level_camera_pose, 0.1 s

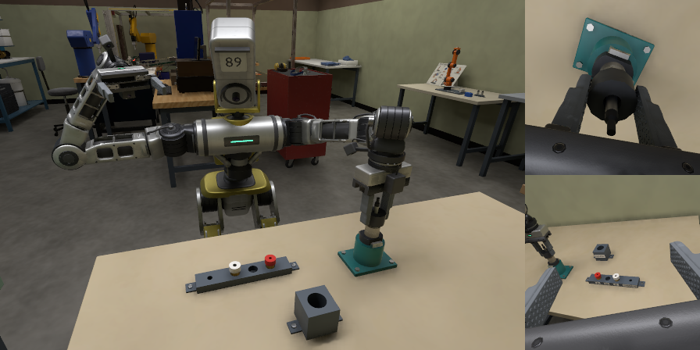R -293 119 720, 60 22 -77, -79 3 -61, 110. L 247 358 563, 0 100 0, 91 0 41, 42. Base. Camera 484, 0 42 91, 100 0 0
R427530430560522423421503439110 L562589391500600500591500541042 B500500500

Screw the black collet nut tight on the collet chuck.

L562589390500600500600500497032
